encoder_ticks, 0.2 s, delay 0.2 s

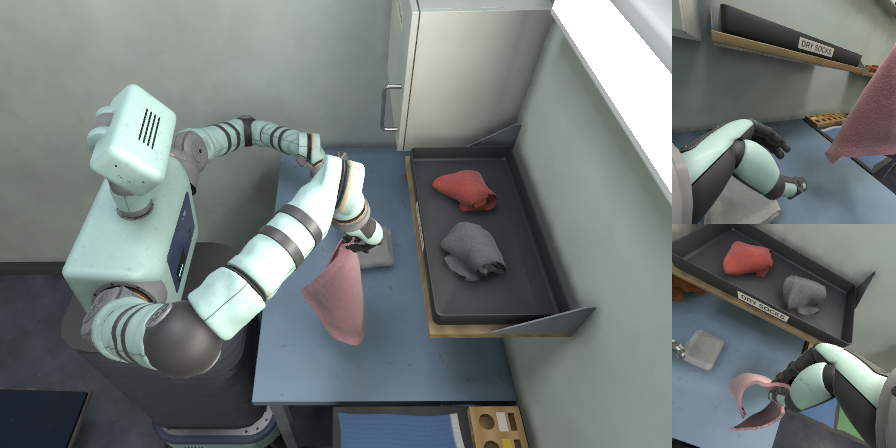R joints 139 60 -100 89 155 -97 103, 476 -92 415, -38 31 -87, 87 -20 -45, 0, tips 13 31 104, 18 41 105, 3 38 106. L joints 25 61 -12 127 95 -56 72, 444 146 202, -11 -81 -58, -99 14 0, 37, tips 13 -14 104, 18 -64 105, 3 -64 105. Torso joints 226. Base. Camera 464 -589 1072, -2 63 -77, 100 0 -2
3630,2731,908,3063,3807,939,3215,0,13,31,104,18,41,105,3,38,106,2337,2745,1910,3490,3124,1412,2867,37,13,-14,104,18,-64,105,3,-64,105,226,0,0,2048

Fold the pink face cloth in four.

3662,2745,868,3090,3788,969,3291,0,16,57,92,16,23,96,5,29,100,2337,2745,1909,3490,3124,1412,2868,38,13,-14,105,18,-64,105,3,-64,105,226,0,0,2048
